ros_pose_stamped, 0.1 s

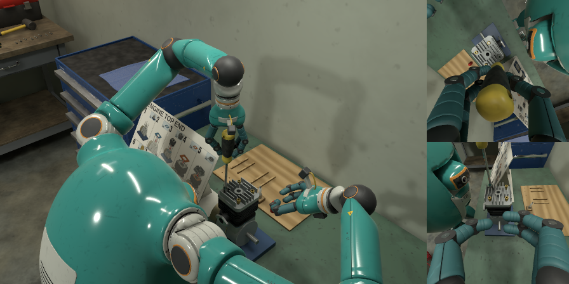R 319 -217 287, -7 83 -56, 100 7 -1, 16, tips 0 -17 129, 12 16 130, -12 16 131. L 283 -53 371, 2 1 -100, -80 60 -1, 16, tips 0 18 145, 12 -19 147, -12 -11 143. Base. Camera -285 -659 1017, 52 61 -60, 76 -65 0
right_pose: {position: {x: 0.3195, y: -0.2172, z: 0.2874}, orientation: {x: -0.603, y: -0.645, z: -0.316, w: 0.348}}
right_gripper: {position: 0.0155}
right_thumb: {thumb_x: 0.0000, thumb_y: -0.0169, thumb_z: 0.1292}
right_index: {index_x: 0.0115, index_y: 0.0155, index_z: 0.1303}
right_middle: {middle_x: -0.0115, middle_y: 0.0159, middle_z: 0.1305}
left_pose: {position: {x: 0.2826, y: -0.0533, z: 0.3714}, orientation: {x: -0.446, y: 0.895, z: -0.001, w: 0.008}}
left_gripper: {position: 0.0156}
left_thumb: {thumb_x: 0.0000, thumb_y: 0.0176, thumb_z: 0.1448}
left_index: {index_x: 0.0115, index_y: -0.0194, index_z: 0.1468}
left_middle: {middle_x: -0.0115, middle_y: -0.0107, middle_z: 0.1435}
base: {forward: 0.0000, left: 0.0000, turn_left: 0.000}

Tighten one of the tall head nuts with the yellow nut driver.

right_pose: {position: {x: 0.3193, y: -0.2172, z: 0.2875}, orientation: {x: -0.603, y: -0.644, z: -0.316, w: 0.348}}
right_gripper: {position: 0.0157}
right_thumb: {thumb_x: 0.0000, thumb_y: -0.0177, thumb_z: 0.1293}
right_index: {index_x: 0.0115, index_y: 0.0159, index_z: 0.1302}
right_middle: {middle_x: -0.0115, middle_y: 0.0160, middle_z: 0.1305}
left_pose: {position: {x: 0.2821, y: -0.0543, z: 0.3713}, orientation: {x: -0.216, y: 0.976, z: -0.001, w: 0.007}}
left_gripper: {position: 0.0000}
left_thumb: {thumb_x: 0.0000, thumb_y: 0.0006, thumb_z: 0.1383}
left_index: {index_x: 0.0115, index_y: 0.0001, index_z: 0.1398}
left_middle: {middle_x: -0.0115, middle_y: -0.0062, middle_z: 0.1425}
